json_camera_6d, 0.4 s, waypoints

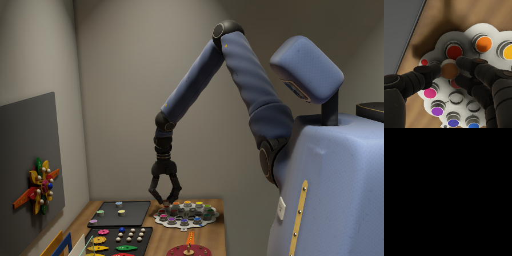R -115 307 1874, 3 98 19, 92 -10 37, 20, tips 0 -22 176, 15 21 178, -15 21 177. Base. Camera 707, -4 -98 -18
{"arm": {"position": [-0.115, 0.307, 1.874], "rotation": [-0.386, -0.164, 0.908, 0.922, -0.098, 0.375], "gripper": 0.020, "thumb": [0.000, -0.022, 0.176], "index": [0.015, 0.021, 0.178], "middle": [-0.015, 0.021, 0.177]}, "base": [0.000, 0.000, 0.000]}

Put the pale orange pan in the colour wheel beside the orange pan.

{"arm": {"position": [-0.056, 0.315, 1.887], "rotation": [-0.387, -0.162, 0.908, 0.922, -0.104, 0.374], "gripper": 0.005, "thumb": [0.000, -0.015, 0.174], "index": [0.015, 0.015, 0.176], "middle": [-0.015, 0.016, 0.176]}, "base": [0.000, 0.000, 0.000]}
